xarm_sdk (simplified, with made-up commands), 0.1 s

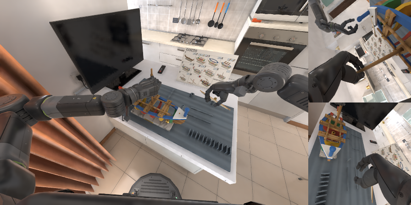R 435 -266 1115, 0 0 -100, 84 55 0, 24, tips 15 27 124, 24 66 125, 6 66 125, -10 40 66, -22 39 60. L 484 35 1189, 99 -6 -12, 6 100 -2, 8, tips 16 -35 124, 24 -58 125, 7 -58 125, -10 -43 56, -22 -42 51. Base. Head 3 47. Camera 71 3 1486, 68 3 -73, 5 -100 0
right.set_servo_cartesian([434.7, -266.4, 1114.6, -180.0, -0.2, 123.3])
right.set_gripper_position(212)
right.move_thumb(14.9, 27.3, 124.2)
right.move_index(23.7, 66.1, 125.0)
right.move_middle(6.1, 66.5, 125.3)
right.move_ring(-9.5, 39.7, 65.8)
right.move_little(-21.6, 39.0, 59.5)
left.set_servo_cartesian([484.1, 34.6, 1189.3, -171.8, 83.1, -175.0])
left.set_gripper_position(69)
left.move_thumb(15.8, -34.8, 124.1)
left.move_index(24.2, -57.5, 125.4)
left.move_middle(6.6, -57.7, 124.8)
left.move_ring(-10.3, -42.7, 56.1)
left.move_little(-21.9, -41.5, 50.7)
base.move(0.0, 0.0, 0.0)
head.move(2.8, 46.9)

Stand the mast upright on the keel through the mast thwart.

right.set_gripper_position(207)
right.move_thumb(14.9, 27.3, 124.0)
right.move_index(23.6, 66.2, 125.0)
right.move_middle(6.1, 66.3, 125.1)
right.move_ring(-9.5, 39.8, 65.9)
right.move_little(-21.5, 39.0, 59.5)
left.set_servo_cartesian([484.2, 34.6, 1179.3, -171.8, 83.1, -175.1])
left.set_gripper_position(0)
left.move_thumb(16.8, -43.2, 121.8)
left.move_index(22.6, -52.9, 123.6)
left.move_middle(6.3, -53.4, 123.0)
left.move_ring(-10.7, -42.2, 56.0)
left.move_little(-21.2, -40.7, 51.1)
head.move(2.8, 46.8)
